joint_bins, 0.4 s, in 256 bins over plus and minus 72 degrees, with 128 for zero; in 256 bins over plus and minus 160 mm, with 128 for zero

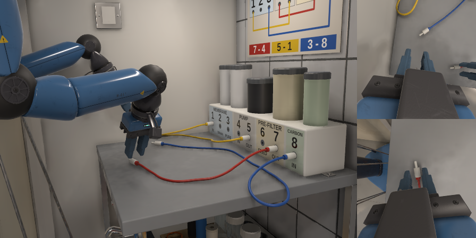R joints -28 -3 98 28 -90 -79, 344 45 42, -15 45 -88, 95 31 0, 26. L joints 4 -28 136 0 -80 -4, 363 237 140, 48 3 -88, 2 -100 -3, 26. Torso joints 747. Camera 199 -763 277, 32 93 -18, 94 -33 -4

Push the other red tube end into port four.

128 129 120 128 134 125 70 128 128 128 128 128 128 71 128
